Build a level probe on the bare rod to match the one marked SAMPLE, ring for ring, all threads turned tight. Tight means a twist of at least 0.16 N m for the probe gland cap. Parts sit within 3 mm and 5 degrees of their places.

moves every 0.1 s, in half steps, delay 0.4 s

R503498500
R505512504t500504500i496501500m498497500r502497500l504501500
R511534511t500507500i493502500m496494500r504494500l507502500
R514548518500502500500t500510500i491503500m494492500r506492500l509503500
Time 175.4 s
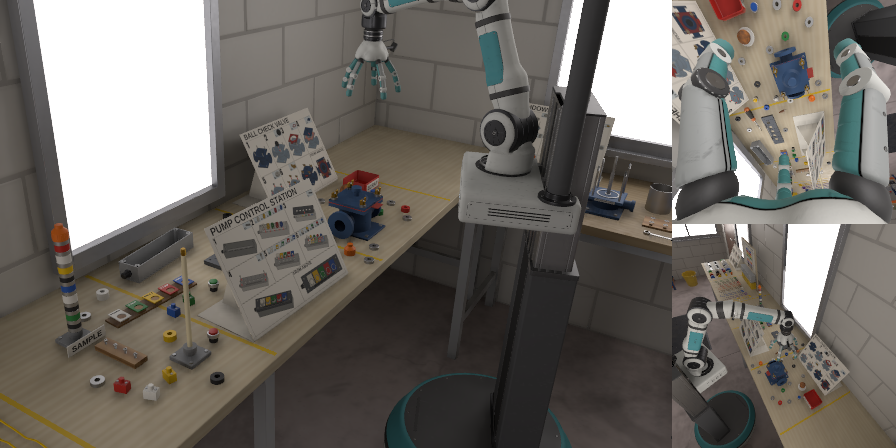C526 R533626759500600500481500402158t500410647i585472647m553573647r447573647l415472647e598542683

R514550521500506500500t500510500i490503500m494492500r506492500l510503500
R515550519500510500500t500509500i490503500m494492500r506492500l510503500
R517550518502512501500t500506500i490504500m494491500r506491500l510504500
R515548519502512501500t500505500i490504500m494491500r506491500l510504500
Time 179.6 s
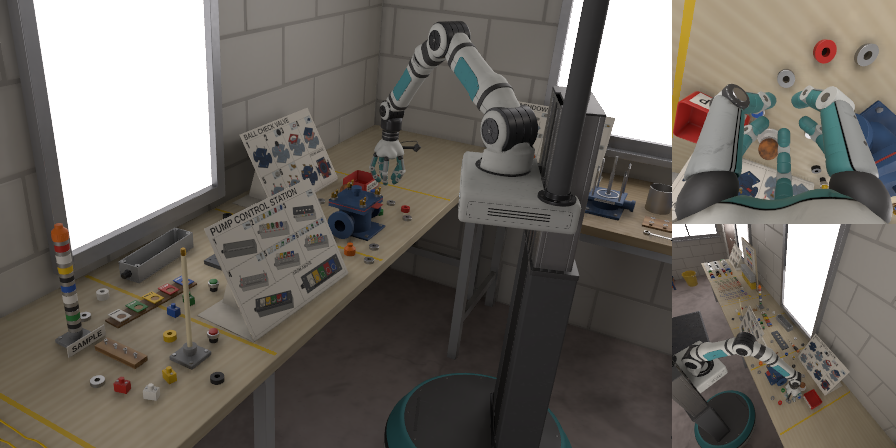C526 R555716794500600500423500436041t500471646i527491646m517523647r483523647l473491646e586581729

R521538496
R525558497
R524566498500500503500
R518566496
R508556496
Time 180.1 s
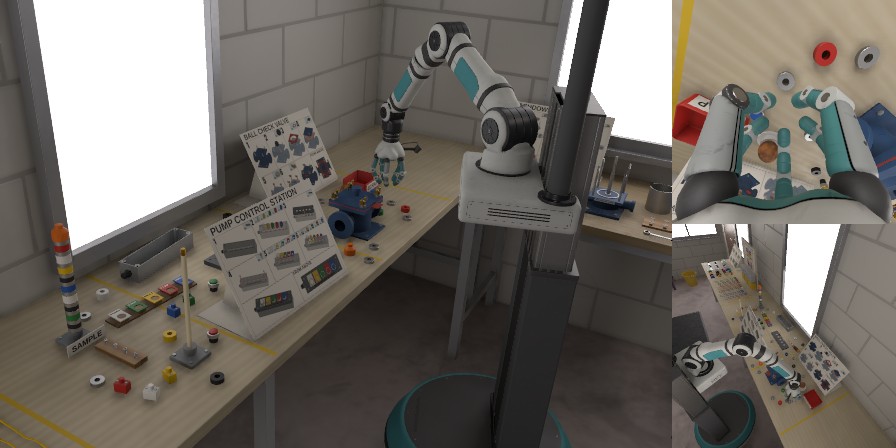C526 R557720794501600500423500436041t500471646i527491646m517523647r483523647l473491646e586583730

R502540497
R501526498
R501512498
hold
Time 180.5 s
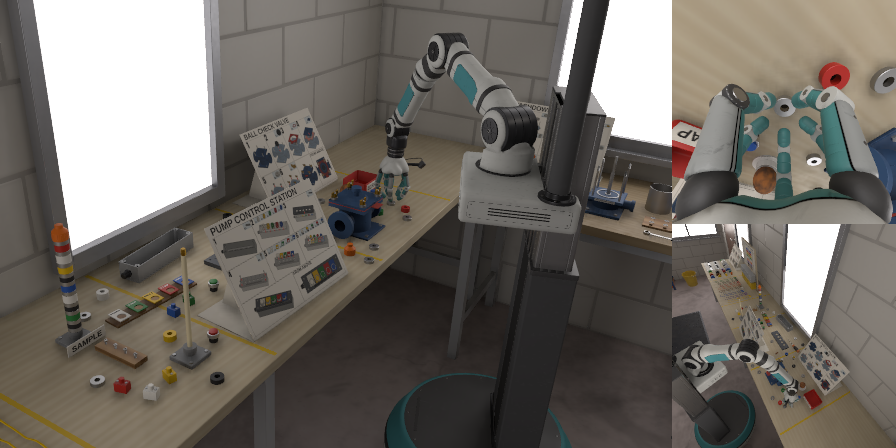C526 R561734794499600499423499436041t500471646i527491646m517523647r483523647l473491646e586592735

hold
R502504497
R502502497i499500500m499499500r501499500l501500500
Rt500504500i496501500m497496500r503496500l504501500
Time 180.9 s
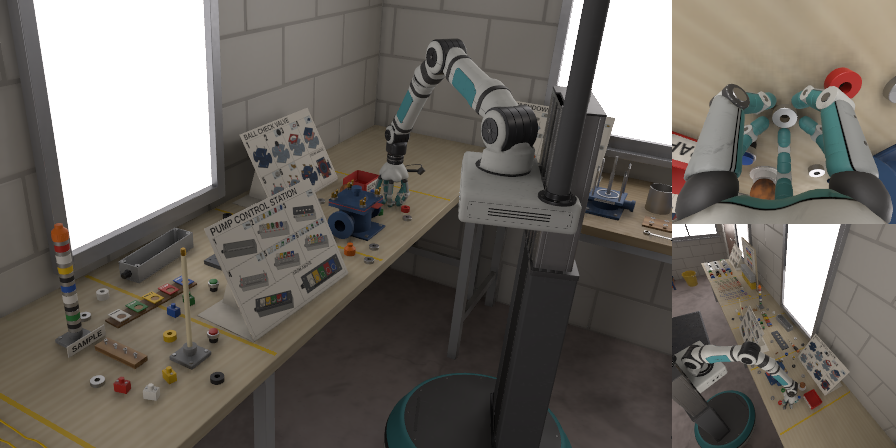C526 R561737794499600500423499436041t500471646i527491646m517523646r483523646l473491646e586595736

hold
Rr503496500l504501500
Rt500504500i496501500m497496500r503496500l504501500
Ri496501500r503496500l504501500
Rt500504500m497496500r503496500l504502500
Rt500499500i501500500m500499500r500500499l504502500
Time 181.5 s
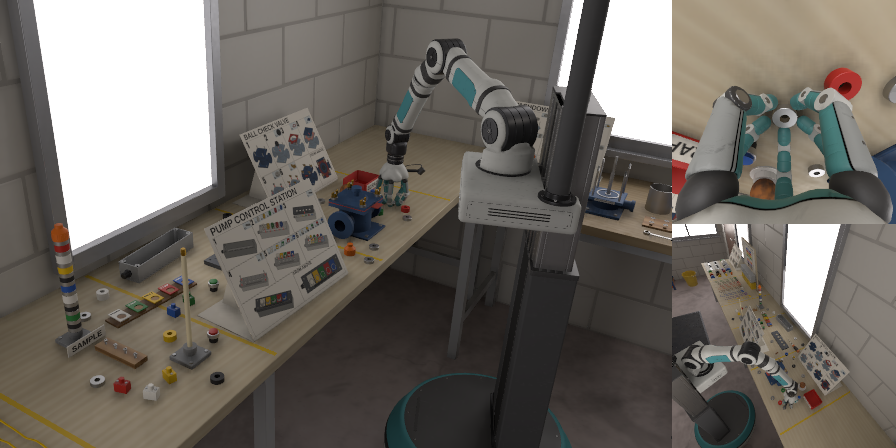C526 R561737794499600500423499436033t500475646i524492646m514520646r486520647l476492646e586595736

Rt500499500i501500500l502501500
Rt500506498i492503496m495493496r506492496l508502496
Rt500512494i483506491m489485491r511485491l515505491
Rt500516492i477508487m486480486r514480487l521507486
hold
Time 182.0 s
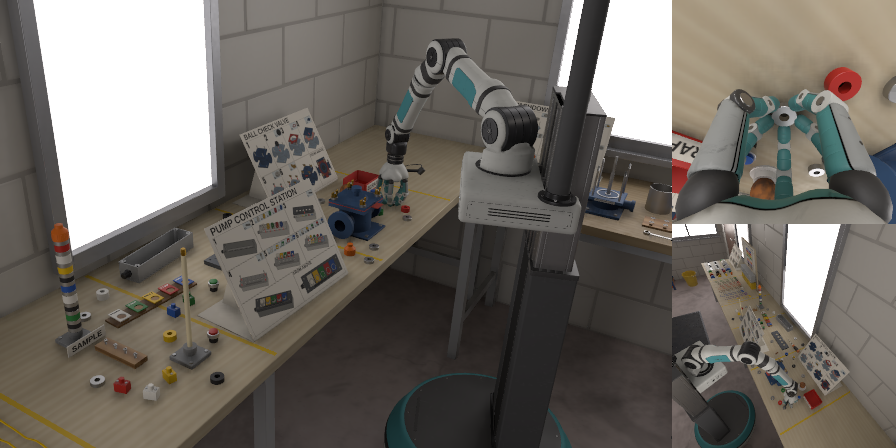C526 R561737794499600500423499436029t500476646i523492647m513518647r487518646l480494647e586595735

Rm487482487r514482487l520506488
Ri480508488
hold
hold
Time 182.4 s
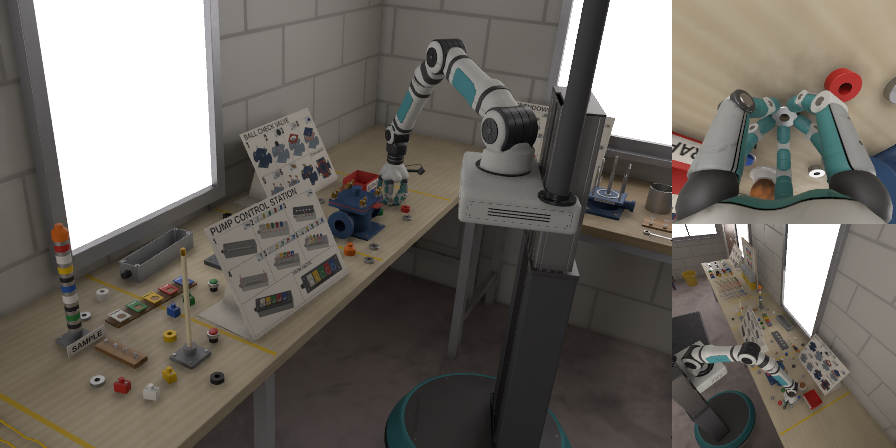C526 R561737794499600500423499436024t500479646i520493646m512516646r488515646l482495645e586595736

R501478496
R499450492
R496424476
R493410457501500498500
R488408440
R484414429
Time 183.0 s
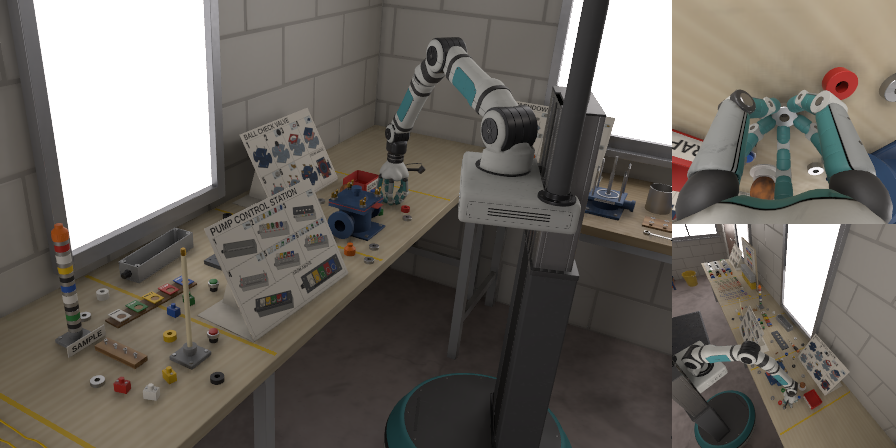C526 R561733793499600500423499436024t500479646i520492646m512516646r488516646l482495645e587591734

R483422421
R483428418498498499500
R481434414i480509488r515483487l520504488
R477440409
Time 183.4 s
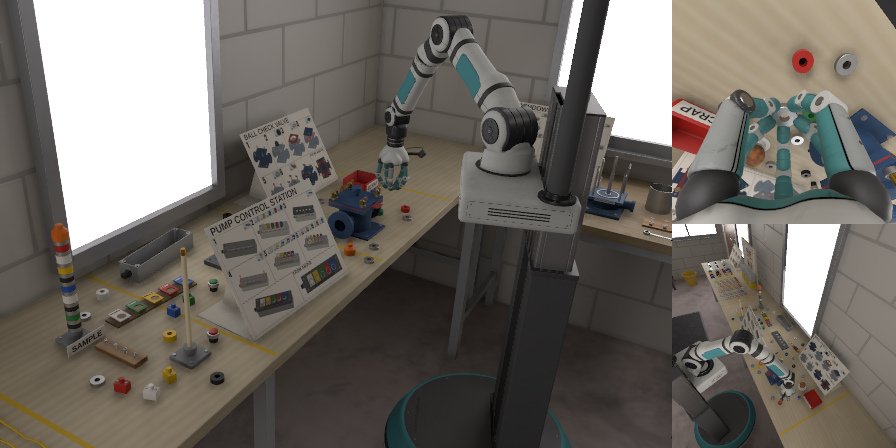C526 R558714782500600501423501436024t500479646i520492646m512516646r488516646l482495645e587573723

R477444406
R476448403499498502500
R475454402
R473460401
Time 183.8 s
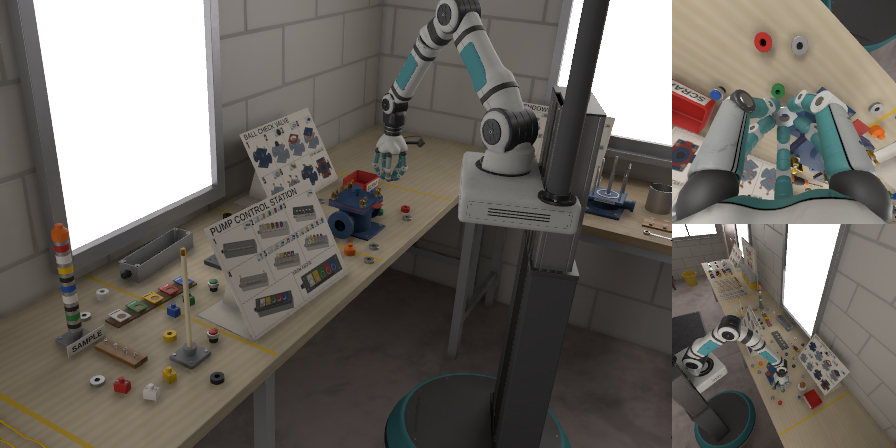C526 R553700763501600501424501435024t500479646i520493646m512516646r488516646l482494645e587558708

R474464399
R473466398
R473468398
R473470398498498499500
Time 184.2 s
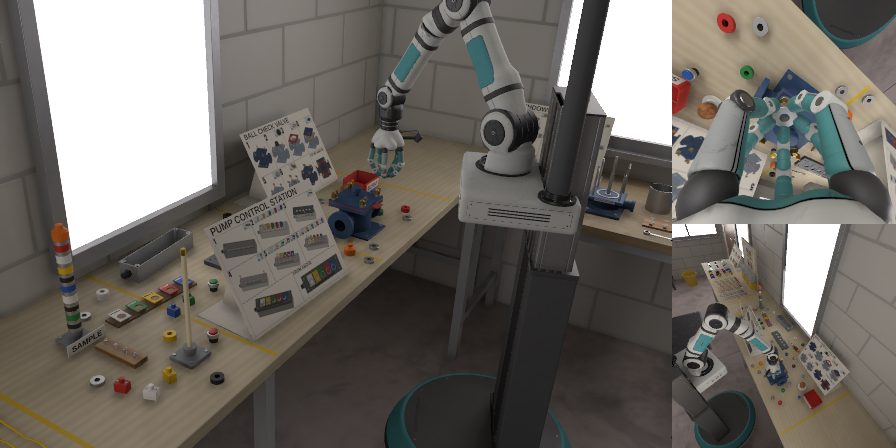C526 R547690742500600501425501434024t500479646i520493646m512516646r488516646l482494645e589548693

R473470398
R473470398
R472470400
R472470400i480510488m486483487r516483486l519504489
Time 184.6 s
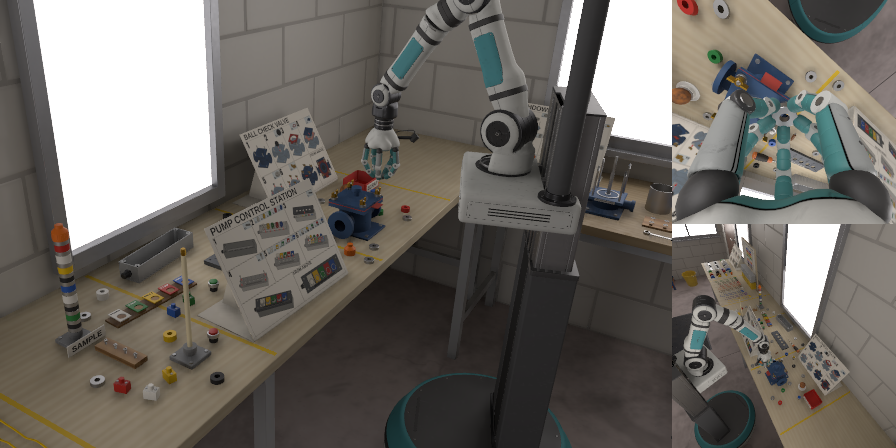C526 R541683720500600501425501434024t500479646i520493646m512516646r488516646l482494645e593542679

R472470400
R473470398499498502500
R470468398
R470468398
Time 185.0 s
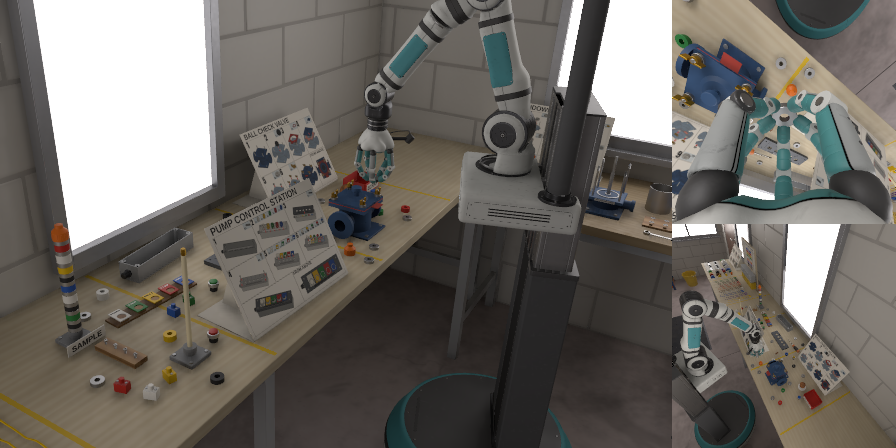C526 R535677697501600501425501434024t500479646i520493646m512516646r488516646l482494645e597539668

R472466400
R470466401
R470466401497498500500
R469466400
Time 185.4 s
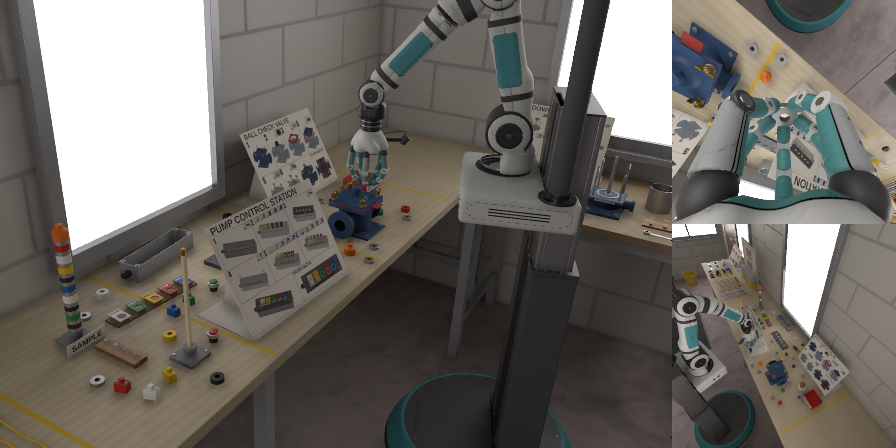C526 R529670675500600502426501433025t500479646i520493646m512516646r488516646l482494645e602538662

R469466400
R472466400
R472466400
R470466401
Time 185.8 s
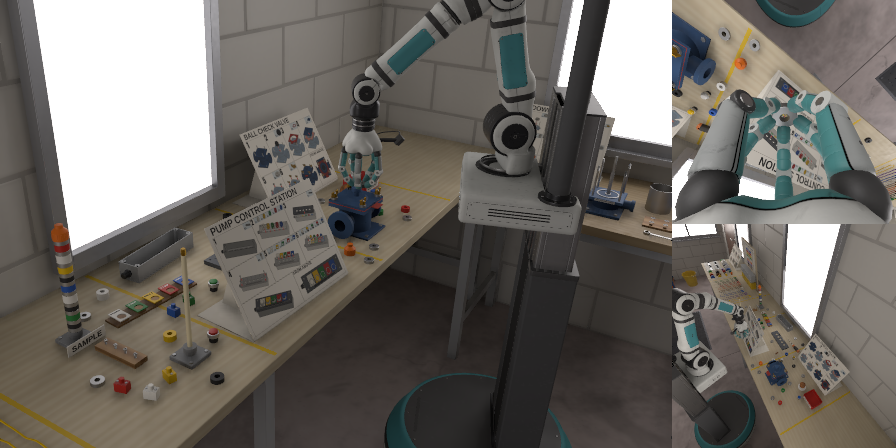C526 R522663653500600502426501432025t500479646i520493646m512516646r488516646l482494645e602537658

R470466401497498500500
R472466402
R476468410
R479472423
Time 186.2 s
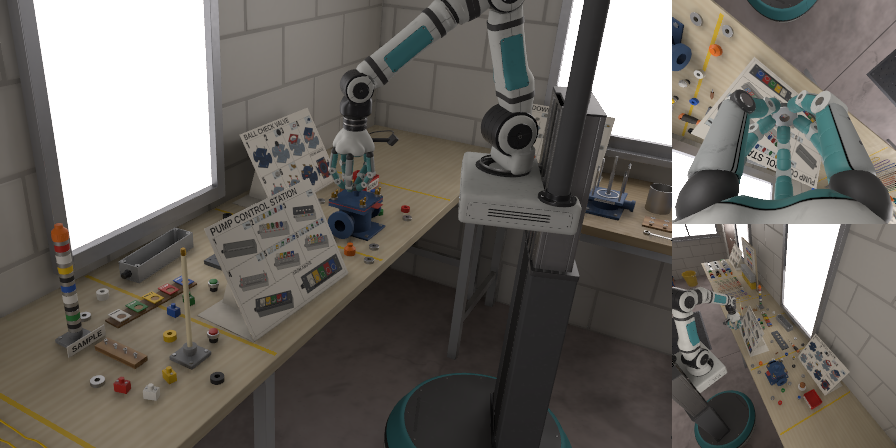C526 R516656631500600501426501432025t500479646i520493646m512516646r488516646l482494645e599538653

R489484456
R498494486i480510488r517483486l518505490
hold
hold
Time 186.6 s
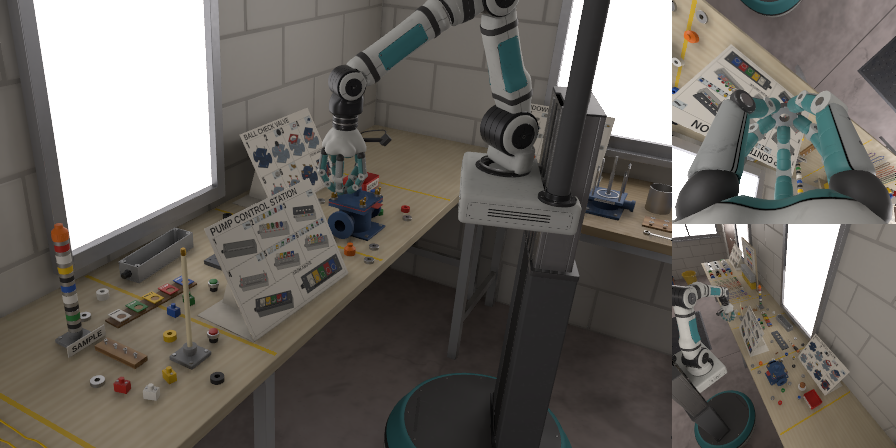C526 R510650611500600501427501432025t500479646i520493646m512516646r488516646l482494645e593540647

hold
hold
R503498502
R504498505
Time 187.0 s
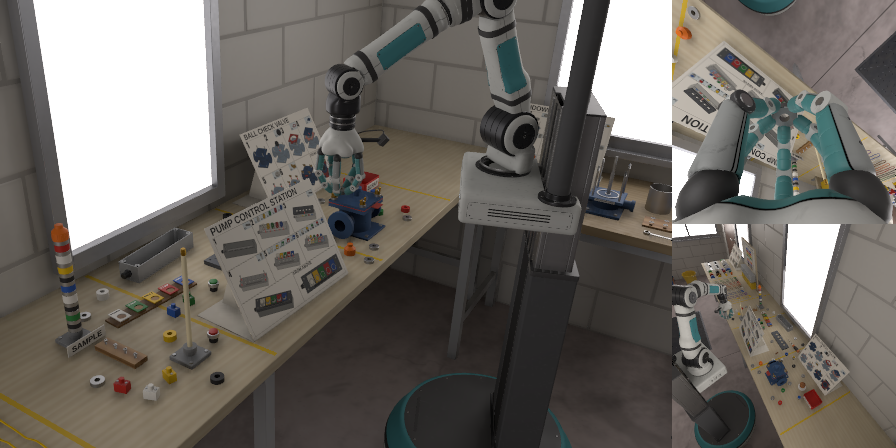C526 R510649609500600500427500432025t500479646i520493646m512516646r488516646l482494646e593541647

hold
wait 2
B501502499
B503508496
B506516493
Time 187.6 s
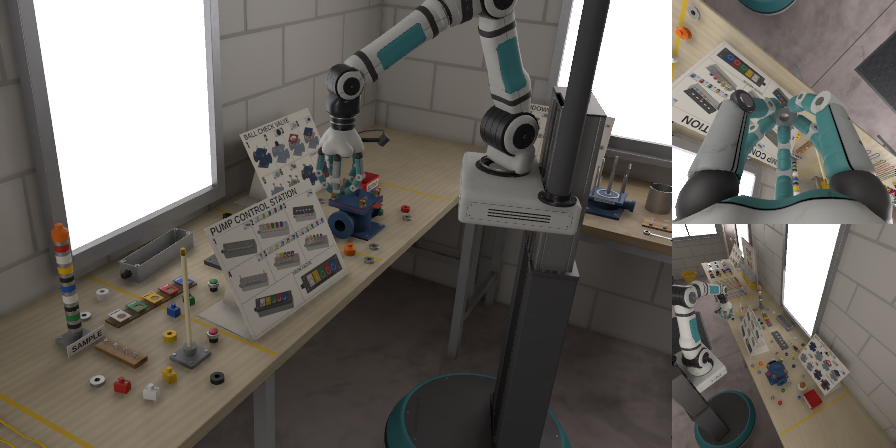C526 R510649609500600500427500432025t500479646i520493646m512516646r488516646l482494646e593541647

Ri480511487r516482485l518504490 B509526489
B513534485
B516541481
B519547478
B521553476
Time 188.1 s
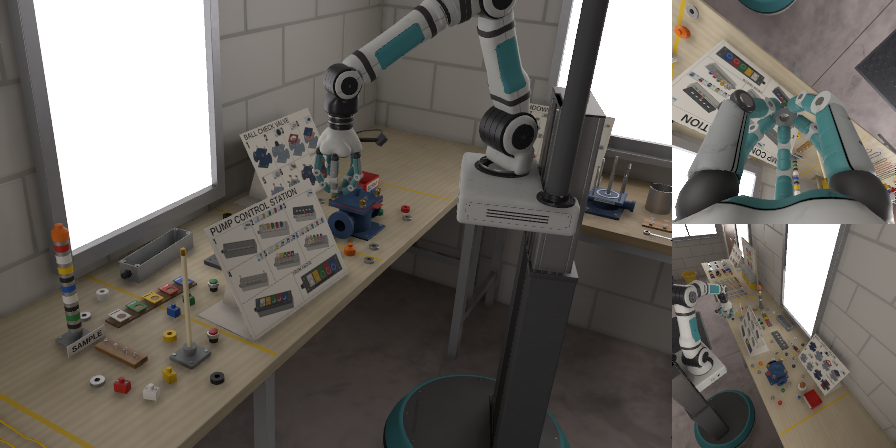C526 R507649607500600500426500433025t500479646i520493646m512516646r488516646l482494646e589541642

B523557474
B524560472
B525563471
B525564470
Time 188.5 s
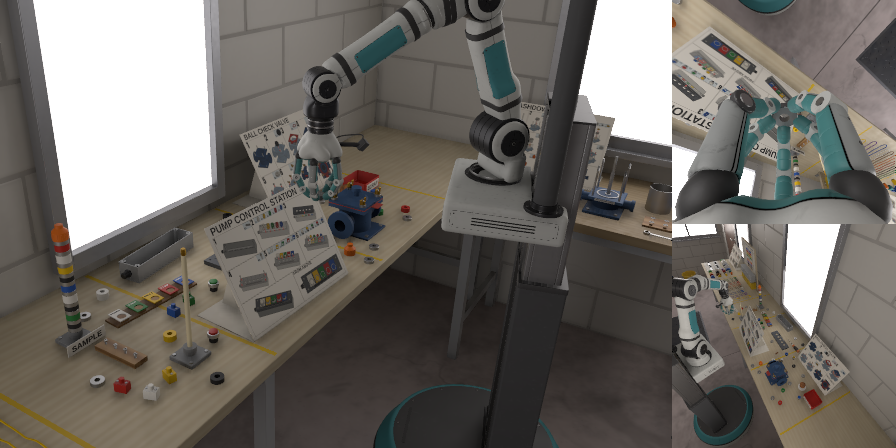C526 R493649598500600500422500437025t500479646i520493646m512516646r488516646l482494646e576541626

B525564470
B525562471
Ri480511488m487482488r517482485 B524560473
B523557474
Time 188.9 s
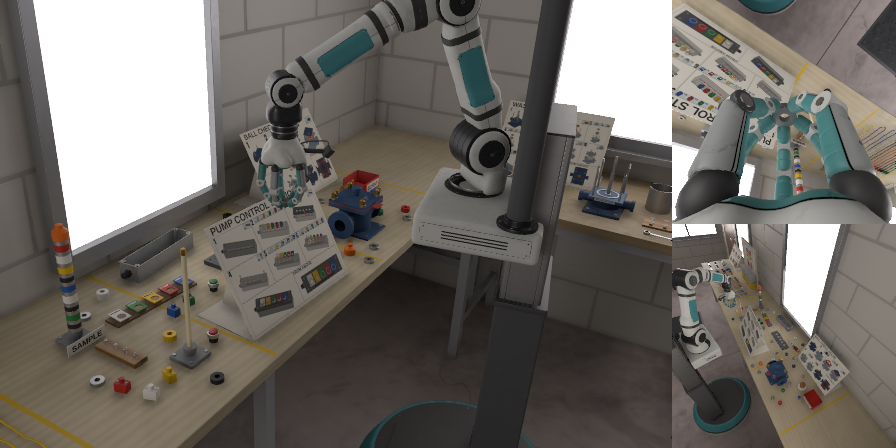C526 R472649586500600500417500444025t500479646i520493646m512516646r488516646l482494646e558541607

B521552476
B518546479
B515539482
B512532485
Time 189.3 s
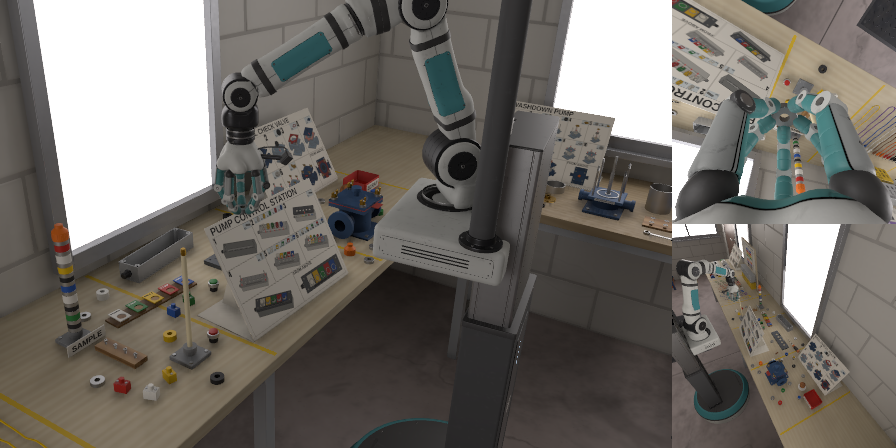C526 R451649576500600500412500452025t500479646i520493646m512516646r488516646l482494646e538541590

Ri480511487l517504491 B509524488
B506516492
B503507497
hold
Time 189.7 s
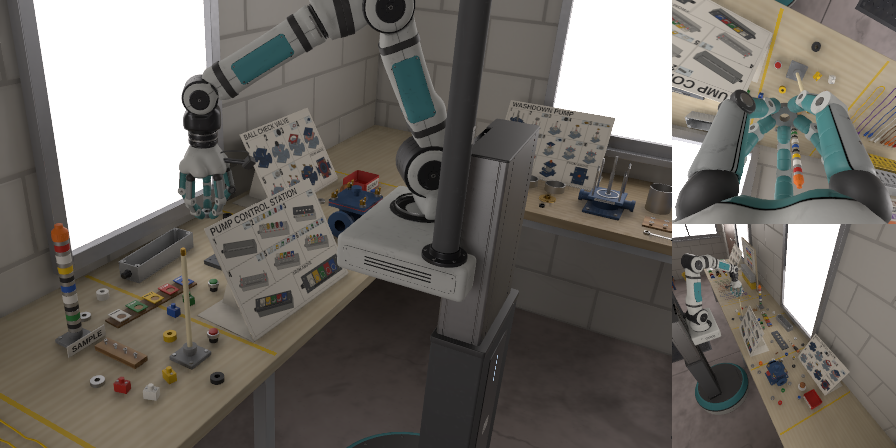C526 R435649570500600500410500457025t500479646i521493646m512516646r488516646l482494645e525540580

hold
hold
hold
R490510480
